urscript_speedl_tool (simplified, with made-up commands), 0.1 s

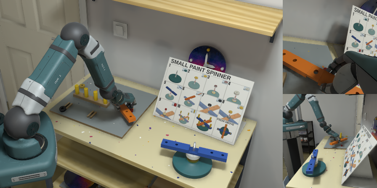R -66 1069 1408, -18 93 33, 89 1 46, 30, tips 15 24 124, 21 69 125, 5 69 125. Camera 1135, 1 57 82, 100 -2 0

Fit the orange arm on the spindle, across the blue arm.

speedl(in_tool([0.008, 0.004, -0.078, 0.00, 0.00, 0.00]), a=5)
rq_move(215)
set_thumb([0.000, 0.000, 0.000])
set_index([0.000, 0.000, 0.000])
set_middle([0.000, 0.000, 0.000])
